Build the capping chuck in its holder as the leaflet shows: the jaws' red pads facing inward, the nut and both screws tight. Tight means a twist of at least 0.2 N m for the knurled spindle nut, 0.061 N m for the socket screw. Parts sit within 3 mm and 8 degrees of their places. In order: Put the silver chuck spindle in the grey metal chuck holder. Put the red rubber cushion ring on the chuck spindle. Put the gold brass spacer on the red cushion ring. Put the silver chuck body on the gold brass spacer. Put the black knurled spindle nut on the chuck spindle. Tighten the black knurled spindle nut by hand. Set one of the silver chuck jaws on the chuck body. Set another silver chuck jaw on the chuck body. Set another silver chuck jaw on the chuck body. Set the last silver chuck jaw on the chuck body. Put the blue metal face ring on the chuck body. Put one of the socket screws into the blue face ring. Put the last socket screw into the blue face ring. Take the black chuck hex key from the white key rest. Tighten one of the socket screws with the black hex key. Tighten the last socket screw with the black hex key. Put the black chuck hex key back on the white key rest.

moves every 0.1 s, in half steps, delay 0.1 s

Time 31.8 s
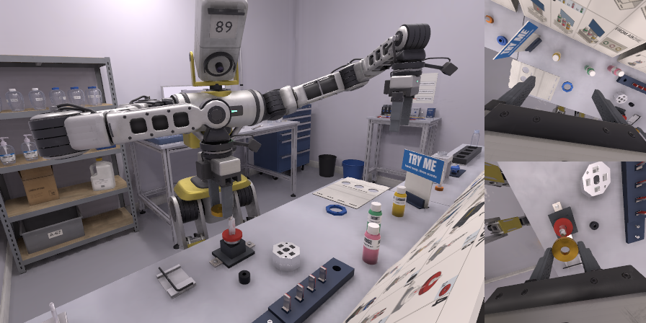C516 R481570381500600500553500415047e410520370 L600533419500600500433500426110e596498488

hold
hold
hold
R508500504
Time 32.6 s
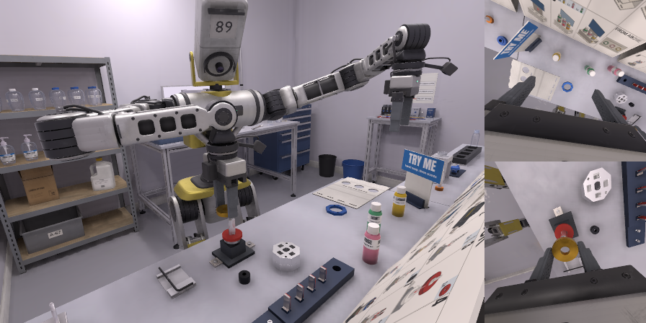C516 R485571384500600500553500415047e413521369 L600533419500600500433500426110e596498488

R508524504
R502524502
R500524502
R500530500
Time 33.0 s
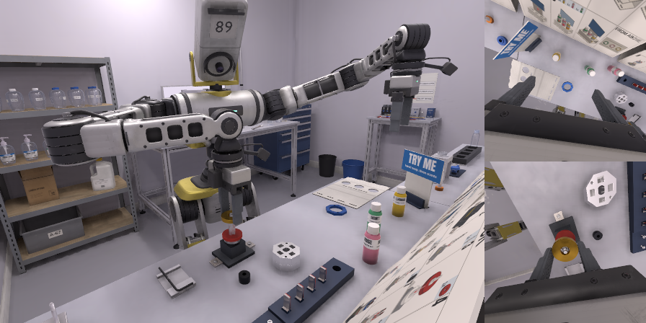C516 R487576385500600500553500415047e416523369 L600533419500600500433500426110e596498488

R500534500
R500534498
R500530500
R500520500
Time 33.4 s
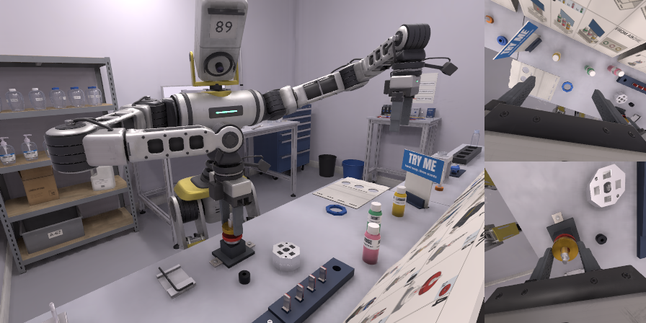C516 R486584385500600500553500415047e416527369 L600533419500600500433500426110e596498488

R500508500
R500502500
hold
hold
R500502500500500500515
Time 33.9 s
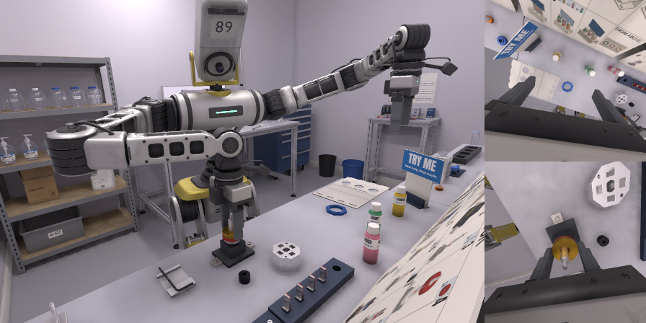C516 R487585385500600500553500415047e416528369 L600533419500600500433500426110e596498488

hold
hold
hold
R500494500
R500484500e498482498
